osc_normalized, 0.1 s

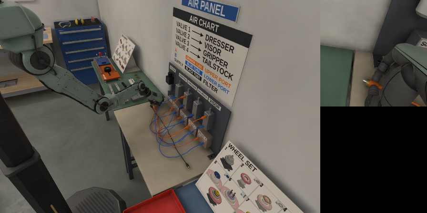R 788 24 -3, 22 22 -95, 70 -72 0, 0, tips 22 42 128, 25 68 130, 8 53 77, -14 50 69. Base. Camera -123 -789 889, 61 52 -60, 65 -76 1

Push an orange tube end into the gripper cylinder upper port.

[0.000, 0.000, 0.000, 0.000, 0.000, 0.000, 1.00, 0.000, 0.000, 0.000, 0.000, 0.000, 0.000, 0.000, 0.000, 0.000, 0.000, 0.000, 0.000, 0.000, 0.000, 0.000]
